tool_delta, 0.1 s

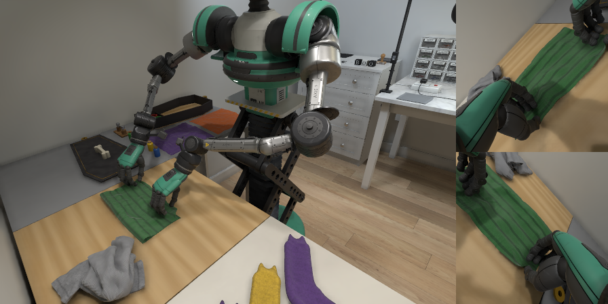R -361 556 785, 0 100 1, -52 0 -85, 10, tips 16 38 121, 21 62 124, 4 65 124, -13 63 122, -27 65 109. L -219 556 644, -6 100 -3, 87 6 49, 16, tips 15 -35 122, 21 -65 124, 4 -67 125, -12 -67 122, -28 -69 110. Base. Camera 1330, -2 50 87, 100 5 0

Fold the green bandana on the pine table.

R500500501500500500506t499495502i500501501m500500501r500499500l500498500 L500501501500500500512t499509502i500497501m500499501r500499500l500499500 B500500500
